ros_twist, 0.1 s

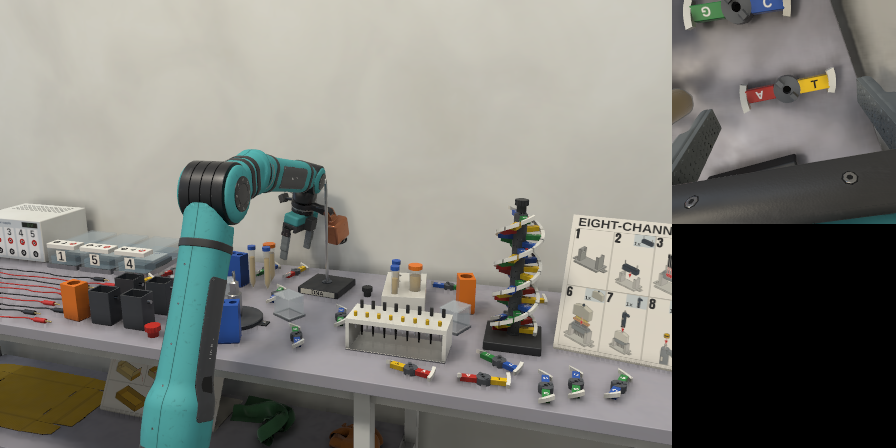R 809 313 77, -1 22 -98, 100 9 1, 110. Base. Camera -494 -777 590, 78 57 -25, 58 -81 -1

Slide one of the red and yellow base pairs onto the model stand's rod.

twist: {linear: {x: 0.001, y: 0.000, z: -0.006}, angular: {x: 0.00, y: 0.00, z: 0.00}}
gripper: {position: 0.110}
cmd_vel: {linear: {x: 0.000, y: 0.000}, angular: {z: 0.00}}
